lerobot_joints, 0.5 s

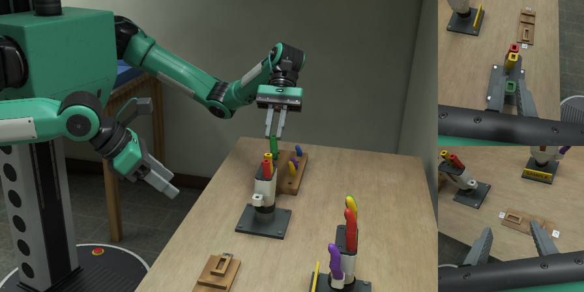R joints 87 65 -84 105 -86 48 -6, 662 -281 1007, 50 49 -71, 70 -71 0, 58. L joints 59 18 -31 81 -108 91 -35, 720 71 1001, 17 -66 -73, -97 -25 0, 17. Torso joints 584. Base. Camera 1161 -931 1431, -47 79 -39, 86 51 1
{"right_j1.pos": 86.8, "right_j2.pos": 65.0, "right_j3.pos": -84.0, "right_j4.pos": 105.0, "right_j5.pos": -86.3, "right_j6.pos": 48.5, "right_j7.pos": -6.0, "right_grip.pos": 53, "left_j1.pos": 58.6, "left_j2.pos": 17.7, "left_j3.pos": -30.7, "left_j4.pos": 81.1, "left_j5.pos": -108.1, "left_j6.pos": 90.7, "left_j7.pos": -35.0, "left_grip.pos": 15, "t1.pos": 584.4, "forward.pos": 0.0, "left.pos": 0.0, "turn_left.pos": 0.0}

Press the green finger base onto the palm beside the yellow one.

{"right_j1.pos": 86.8, "right_j2.pos": 65.0, "right_j3.pos": -84.0, "right_j4.pos": 105.0, "right_j5.pos": -86.4, "right_j6.pos": 48.5, "right_j7.pos": -5.9, "right_grip.pos": 53, "left_j1.pos": 58.9, "left_j2.pos": 14.4, "left_j3.pos": -31.9, "left_j4.pos": 79.2, "left_j5.pos": -111.1, "left_j6.pos": 88.4, "left_j7.pos": -35.3, "left_grip.pos": 0, "t1.pos": 584.1, "forward.pos": 0.0, "left.pos": -0.2, "turn_left.pos": 0.0}
